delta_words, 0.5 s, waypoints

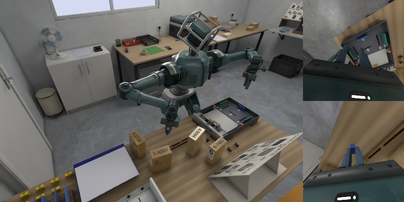R 91 825 752, -11 99 0, 97 11 -22, 13. L 691 682 1057, 1 100 0, -20 0 -98, 35. Base. Camera 1673, -1 61 79, 100 2 0

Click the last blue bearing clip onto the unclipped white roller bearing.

R right 77 up 14 away 33 tipaway 4 ccw 37 tipright 7 close 13 L right 0 B500500500
